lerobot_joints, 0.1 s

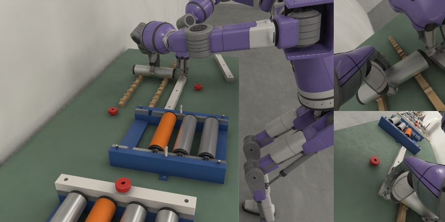R joints 132 39 -122 103 -54 36 126, 469 -56 846, 0 0 -100, -4 100 0, 17, tips 15 31 124, 24 63 126, 7 63 126, -10 40 66. L joints 110 9 -85 45 114 -66 -64, 608 -42 845, -2 0 -100, 4 100 0, 42, tips 15 -18 125, 21 -74 125, 4 -75 125, -12 -74 121. Torso joints 367. Base. Camera 303 1131 1345, 18 -84 -51, -98 -21 1
{"right_j1.pos": 132.2, "right_j2.pos": 39.2, "right_j3.pos": -121.7, "right_j4.pos": 102.6, "right_j5.pos": -53.9, "right_j6.pos": 36.5, "right_j7.pos": 126.1, "right_grip.pos": 18, "right_thumb_x.pos": 15.2, "right_thumb_y.pos": 30.8, "right_thumb_z.pos": 124.1, "right_index_x.pos": 24.0, "right_index_y.pos": 63.0, "right_index_z.pos": 125.7, "right_middle_x.pos": 6.7, "right_middle_y.pos": 63.3, "right_middle_z.pos": 125.5, "right_ring_x.pos": -9.8, "right_ring_y.pos": 40.3, "right_ring_z.pos": 65.8, "left_j1.pos": 109.9, "left_j2.pos": 8.6, "left_j3.pos": -85.1, "left_j4.pos": 45.5, "left_j5.pos": 113.6, "left_j6.pos": -66.2, "left_j7.pos": -63.9, "left_grip.pos": 43, "left_thumb_x.pos": 15.0, "left_thumb_y.pos": -17.7, "left_thumb_z.pos": 124.6, "left_index_x.pos": 21.4, "left_index_y.pos": -74.2, "left_index_z.pos": 125.2, "left_middle_x.pos": 4.0, "left_middle_y.pos": -74.6, "left_middle_z.pos": 125.2, "left_ring_x.pos": -12.4, "left_ring_y.pos": -74.3, "left_ring_z.pos": 121.1, "t1.pos": 366.6, "forward.pos": 0.0, "left.pos": 0.0, "turn_left.pos": 0.0}

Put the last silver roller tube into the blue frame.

{"right_j1.pos": 131.5, "right_j2.pos": 38.5, "right_j3.pos": -120.9, "right_j4.pos": 100.7, "right_j5.pos": -53.1, "right_j6.pos": 37.4, "right_j7.pos": 125.0, "right_grip.pos": 18, "right_thumb_x.pos": 15.3, "right_thumb_y.pos": 30.5, "right_thumb_z.pos": 124.1, "right_index_x.pos": 24.0, "right_index_y.pos": 63.0, "right_index_z.pos": 125.7, "right_middle_x.pos": 6.6, "right_middle_y.pos": 62.4, "right_middle_z.pos": 125.5, "right_ring_x.pos": -9.8, "right_ring_y.pos": 40.5, "right_ring_z.pos": 65.5, "left_j1.pos": 110.0, "left_j2.pos": 8.7, "left_j3.pos": -85.1, "left_j4.pos": 45.6, "left_j5.pos": 113.6, "left_j6.pos": -66.3, "left_j7.pos": -63.8, "left_grip.pos": 28, "left_thumb_x.pos": 15.4, "left_thumb_y.pos": -41.7, "left_thumb_z.pos": 119.5, "left_index_x.pos": 21.1, "left_index_y.pos": -61.4, "left_index_z.pos": 122.4, "left_middle_x.pos": 4.2, "left_middle_y.pos": -67.4, "left_middle_z.pos": 123.1, "left_ring_x.pos": -12.0, "left_ring_y.pos": -71.4, "left_ring_z.pos": 120.8, "t1.pos": 366.6, "forward.pos": 0.0, "left.pos": 0.2, "turn_left.pos": 0.0}
